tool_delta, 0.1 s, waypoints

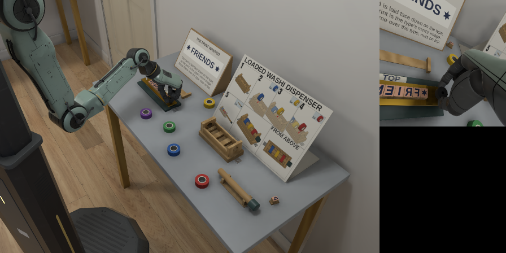R -71 949 1180, 0 100 2, 99 0 15, 8, tips 9 36 147, 23 72 150, 8 54 76, -14 52 68. Base. Camera 996, 1 69 73, 100 -1 0

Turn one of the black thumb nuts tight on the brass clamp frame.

R499500500500500502503t501498500i500502500m500499501r500500500 B501500500
